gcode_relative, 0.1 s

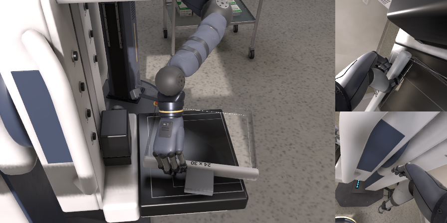R 436 70 311, 0 0 -100, 100 0 0, 96, tips 15 -12 123, 21 106 124, 4 106 125, -13 107 122, -28 104 102. L 633 462 39, -5 30 -95, -99 9 8, 19, tips 20 -29 123, 20 -64 126, 4 -61 125, -12 -57 121, -28 -59 109. Camera 1144 591 723, -70 -20 -68, -27 96 0

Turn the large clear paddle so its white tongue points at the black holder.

T2 G91 G1 X-6.2 Y-3.6 Z0.0 A0.0 B0.0 C-4.0 S3.6
